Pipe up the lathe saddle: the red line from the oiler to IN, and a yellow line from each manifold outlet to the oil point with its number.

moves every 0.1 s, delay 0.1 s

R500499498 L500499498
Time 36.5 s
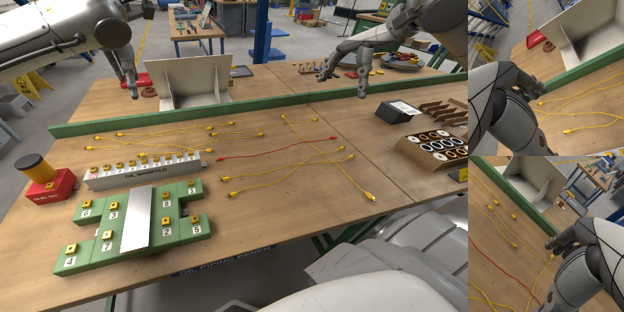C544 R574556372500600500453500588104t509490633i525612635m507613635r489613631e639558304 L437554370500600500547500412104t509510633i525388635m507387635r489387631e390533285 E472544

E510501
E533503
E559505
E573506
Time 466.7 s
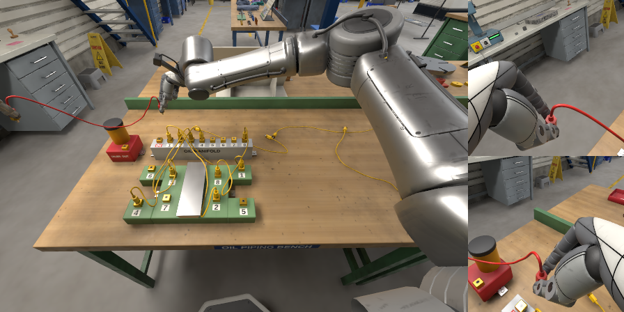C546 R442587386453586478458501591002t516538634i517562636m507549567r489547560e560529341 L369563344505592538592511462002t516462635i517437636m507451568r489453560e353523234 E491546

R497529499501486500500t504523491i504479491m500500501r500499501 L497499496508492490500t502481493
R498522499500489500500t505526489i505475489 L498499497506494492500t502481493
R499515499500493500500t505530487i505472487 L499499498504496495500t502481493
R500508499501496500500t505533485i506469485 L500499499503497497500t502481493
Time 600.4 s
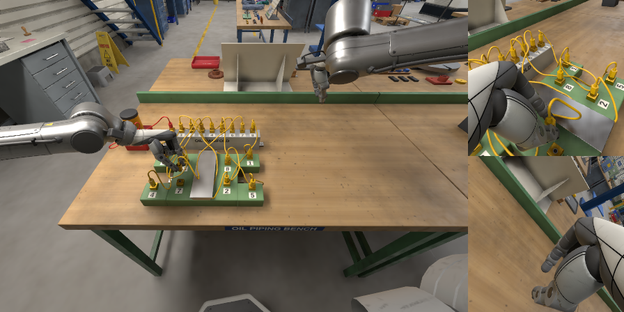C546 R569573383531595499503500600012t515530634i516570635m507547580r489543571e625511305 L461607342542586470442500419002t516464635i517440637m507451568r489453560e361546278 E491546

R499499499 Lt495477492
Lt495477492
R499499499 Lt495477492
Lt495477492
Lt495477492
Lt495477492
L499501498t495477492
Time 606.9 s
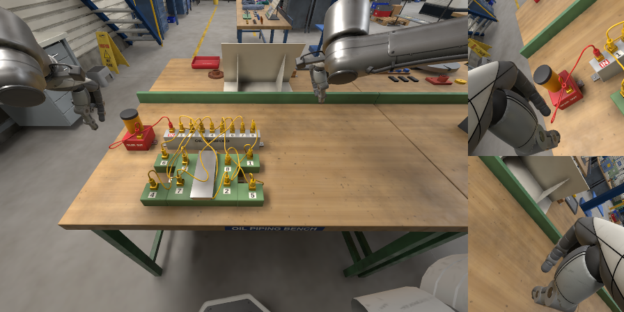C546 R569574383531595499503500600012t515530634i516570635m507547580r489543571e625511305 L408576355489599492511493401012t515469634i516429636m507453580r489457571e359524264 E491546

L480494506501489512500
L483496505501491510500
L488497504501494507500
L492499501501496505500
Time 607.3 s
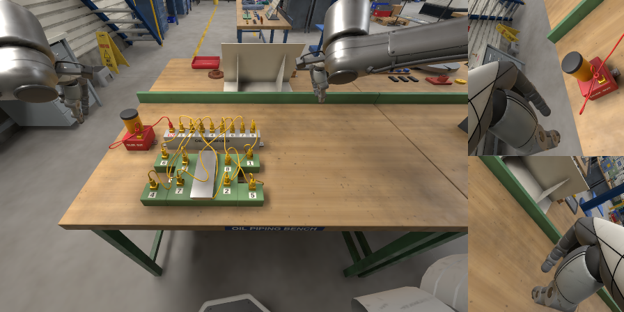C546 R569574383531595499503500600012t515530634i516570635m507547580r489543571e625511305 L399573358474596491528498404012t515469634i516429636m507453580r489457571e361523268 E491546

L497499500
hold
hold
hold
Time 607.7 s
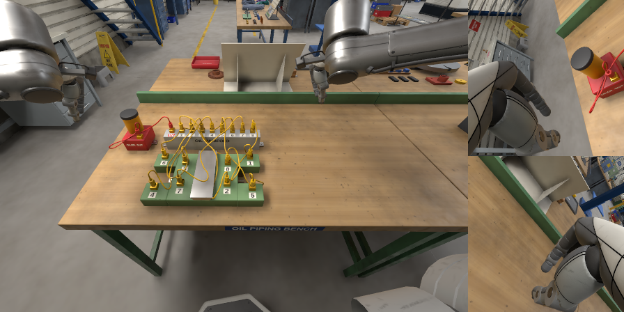C546 R569574383531595499503500600012t515530634i516570635m507547580r489543571e625511305 L396573358471595491532500405012t515469634i516429636m507453580r489457571e361523269 E491546

hold
hold
hold
hold
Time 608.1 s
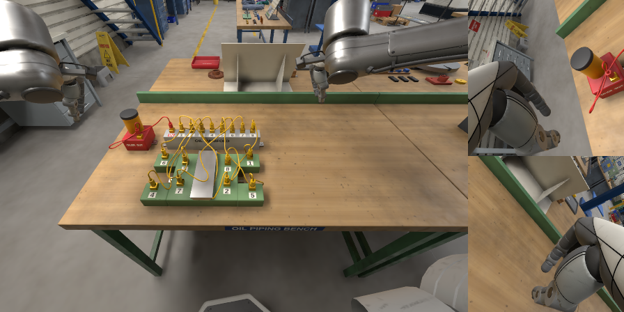C546 R569574383531595499503500600012t515530634i516570635m507547580r489543571e625510305 L396573358471595491532500405012t515469634i516429636m507453580r489457571e361523269 E491546

hold
hold
hold
hold
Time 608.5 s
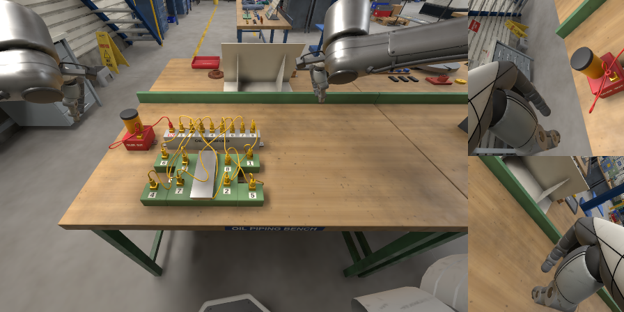C546 R569574383531595499503500600012t515530634i516570635m507547580r489543571e625510305 L396573358471595491532500405012t515469634i516429636m507453580r489457571e361523269 E491546

done
